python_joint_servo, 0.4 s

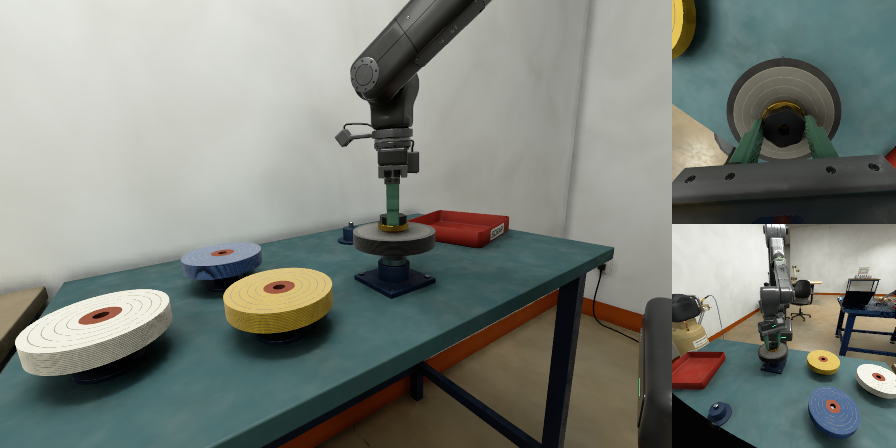R joints -11 31 93 0 55 157, 516 21 129, 0 0 -100, 56 -83 0, 48. Torso joints 443. Camera 201 490 243, 69 -69 -22, -72 -69 -5
arm.servo_j([-0.189, 0.544, 1.623, 0.000, 0.968, 2.734])
arm.gripper.move(0.048)
torso.move(0.443)

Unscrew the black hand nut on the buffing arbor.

arm.servo_j([-0.188, 0.545, 1.620, 0.005, 0.974, 1.855])
arm.gripper.move(0.038)
